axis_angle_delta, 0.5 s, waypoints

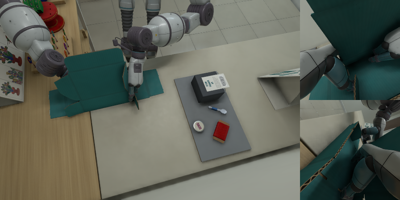R 699 -159 839, 52 18 -83, -30 95 2, 77, tips 20 -12 151, 21 116 156, 9 55 93. L 640 -10 850, 14 -24 -96, -97 -24 -8, 50, tips 21 -12 154, 21 -111 155, 9 -53 82. Base. Camera 1036 75 1633, -40 2 -92, -4 100 4

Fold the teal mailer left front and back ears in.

right position: 0.0 0.1 -1.6; rotation: -0.84 0.54 0.09 1.2; gripper: 6.8; thumb: 0.5 0.3 0.0; index: 0.7 0.6 -0.1; middle: 0.0 0.0 0.1
left position: 0.3 -2.1 8.0; rotation: 0.80 0.55 -0.25 6.4; gripper: 7.0; thumb: 0.1 1.5 -0.2; index: 0.0 -0.7 -0.1; middle: -0.1 -0.1 1.3
base: 0.0 -0.1 -0.1
